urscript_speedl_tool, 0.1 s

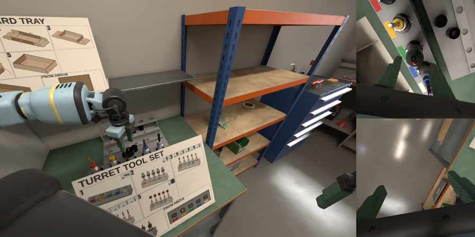R 360 300 84, -1 100 0, -87 -1 50, 110. L -220 405 376, -5 100 1, 21 0 98, 49. Base. Camera 603, 0 58 81, 100 0 0

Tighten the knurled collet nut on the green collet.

speedl(in_tool([0.000, 0.000, 0.000, 0.00, 0.00, 0.00]), a=5) # right
rq_move(0) # right
speedl(in_tool([-0.002, 0.007, 0.070, 0.08, -0.15, -0.93]), a=5) # left
rq_move(142) # left
set_base([0.000, 0.000, 0.00])
